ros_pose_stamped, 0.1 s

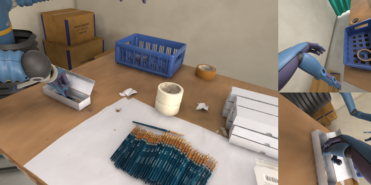R 430 -523 17, 27 15 -95, 0 99 15, 3, tips 14 43 142, 23 69 142, 5 52 143, -8 24 72. L 805 -2 317, 0 0 -100, -100 0 0, 116, tips 15 27 139, 23 -111 142, 6 -111 142, -10 -112 137. Camera 542 -1211 456, 23 82 -53, 97 -23 7
right_pose: {position: {x: 0.4297, y: -0.5235, z: 0.0172}, orientation: {x: 0.008, y: 0.988, z: 0.076, w: 0.136}}
right_gripper: {position: 0.0032}
right_thumb: {thumb_x: 0.0143, thumb_y: 0.0427, thumb_z: 0.1422}
right_index: {index_x: 0.0234, index_y: 0.0694, index_z: 0.1419}
right_middle: {middle_x: 0.0053, middle_y: 0.0525, middle_z: 0.1430}
right_ring: {ring_x: -0.0082, ring_y: 0.0235, ring_z: 0.0717}
left_pose: {position: {x: 0.8047, y: -0.0022, z: 0.3171}, orientation: {x: 0.707, y: -0.707, z: -0.002, w: 0.001}}
left_gripper: {position: 0.1162}
left_thumb: {thumb_x: 0.0152, thumb_y: 0.0268, thumb_z: 0.1388}
left_index: {index_x: 0.0230, index_y: -0.1109, index_z: 0.1422}
left_middle: {middle_x: 0.0060, middle_y: -0.1109, middle_z: 0.1421}
left_ring: {ring_x: -0.0105, ring_y: -0.1116, ring_z: 0.1374}

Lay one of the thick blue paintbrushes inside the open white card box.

right_pose: {position: {x: 0.4302, y: -0.5234, z: 0.0181}, orientation: {x: 0.008, y: 0.988, z: 0.076, w: 0.136}}
right_gripper: {position: 0.0000}
right_thumb: {thumb_x: 0.0121, thumb_y: 0.0452, thumb_z: 0.1416}
right_index: {index_x: 0.0227, index_y: 0.0686, index_z: 0.1415}
right_middle: {middle_x: 0.0054, middle_y: 0.0432, middle_z: 0.1381}
right_ring: {ring_x: -0.0082, ring_y: 0.0236, ring_z: 0.0717}
left_pose: {position: {x: 0.8049, y: -0.0023, z: 0.3186}, orientation: {x: 0.707, y: -0.707, z: -0.001, w: 0.000}}
